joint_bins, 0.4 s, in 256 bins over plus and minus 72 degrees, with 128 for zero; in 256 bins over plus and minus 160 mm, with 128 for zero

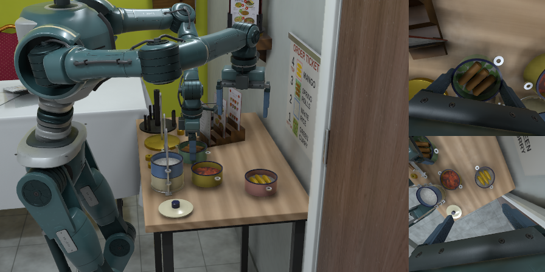R joints 99 28 -95 83 -81 90 -27, 519 -119 272, 0 1 -100, 99 -13 0, 110. L joints 89 32 -127 110 -106 55 -93, 368 140 32, 0 0 -100, 6 -100 0, 95. Torso joints 457. Base. Camera 463 -1502 812, -3 91 -41, 100 3 -1

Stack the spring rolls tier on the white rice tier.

128 128 128 128 128 128 128 255 143 131 135 140 141 138 115 203 128 128 128 128
